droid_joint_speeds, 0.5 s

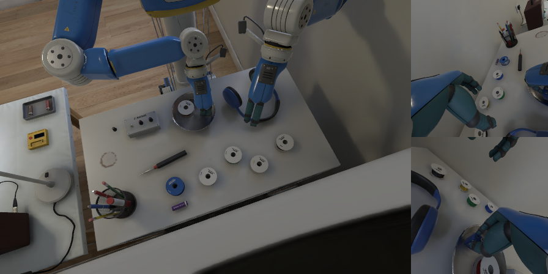R joints 62 43 -69 122 -144 97 -84, 504 -56 54, 0 0 -100, 98 -19 0, 5, tips 15 33 124, 16 60 125, 7 45 63. L joints 63 44 -42 104 60 -80 30, 598 48 191, 0 0 -100, -84 54 0, 69, tips 15 -5 125, 21 -89 125, 4 -89 125. Torso joints 702. Base. Camera 827 -146 708, -34 9 -94, 31 95 -2

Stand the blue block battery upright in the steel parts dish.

[0.00, 0.00, 0.00, 0.00, 0.00, 0.00, 0.00, 0.84, -0.003, -0.039, 0.008, -0.006, 0.042, 0.008, 0.000, 0.000, 0.004, 0.00, 0.00, 0.00, 0.00, 0.00, 0.00, 0.00, 0.28, 0.000, 0.000, 0.000, 0.000, 0.000, 0.000, 0.000, 0.000, 0.000, 0.000, 0.000, 0.000, 0.000]
